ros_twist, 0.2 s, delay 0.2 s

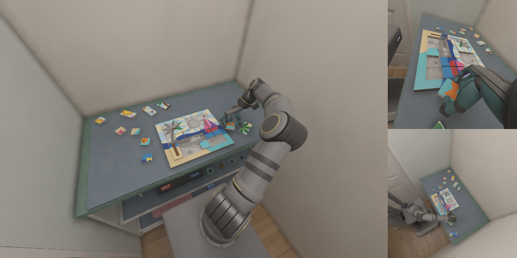R 381 -246 60, -38 12 -92, 60 78 -15, 24, tips 14 14 91, 13 64 91, 5 38 52. Base. Camera 11 125 584, 61 -28 -74, -41 -91 0

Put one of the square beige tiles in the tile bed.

twist: {linear: {x: -0.057, y: 0.109, z: -0.023}, angular: {x: 0.01, y: 0.01, z: 1.11}}
gripper: {position: 0.009}
thumb: {thumb_x: 0.000, thumb_y: 0.000, thumb_z: 0.000}
index: {index_x: 0.000, index_y: 0.000, index_z: 0.000}
middle: {middle_x: 0.000, middle_y: 0.000, middle_z: 0.000}
cmd_vel: {linear: {x: 0.000, y: 0.000}, angular: {z: 0.00}}
